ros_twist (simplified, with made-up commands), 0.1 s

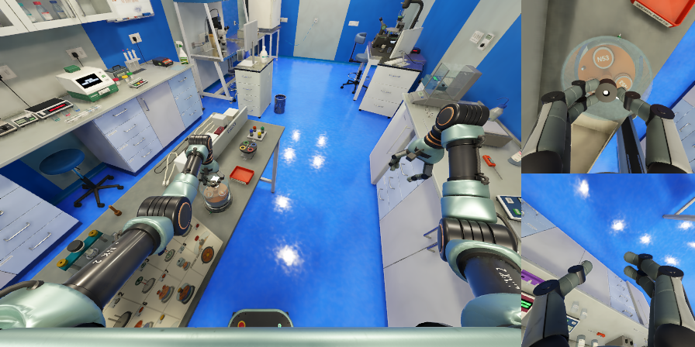R 564 -528 332, 8 -2 -100, 88 46 7, 45, tips 0 -31 146, 12 30 147, -12 31 147. L 658 225 157, 0 0 -100, -1 -100 0, 22, tips 0 20 145, 12 -20 146, -12 -19 146. Base. Head 0 48. Camera 135 -2 808, 67 0 -75, 0 -100 0

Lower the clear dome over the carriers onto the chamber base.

right_twist: {linear: {x: 0.000, y: 0.000, z: 0.000}, angular: {x: 0.00, y: 0.00, z: 0.00}}
right_gripper: {position: 0.045}
right_thumb: {thumb_x: 0.000, thumb_y: 0.000, thumb_z: 0.000}
right_index: {index_x: 0.000, index_y: 0.000, index_z: 0.000}
right_middle: {middle_x: 0.000, middle_y: 0.000, middle_z: 0.000}
left_twist: {linear: {x: -0.001, y: -0.003, z: -0.017}, angular: {x: 0.00, y: 0.00, z: 0.00}}
left_gripper: {position: 0.007}
left_thumb: {thumb_x: 0.000, thumb_y: 0.000, thumb_z: 0.000}
left_index: {index_x: 0.000, index_y: 0.000, index_z: 0.000}
left_middle: {middle_x: 0.000, middle_y: 0.000, middle_z: 0.000}
cmd_vel: {linear: {x: 0.000, y: 0.000}, angular: {z: 0.00}}
head: {pan: 0.00, tilt: 0.00}
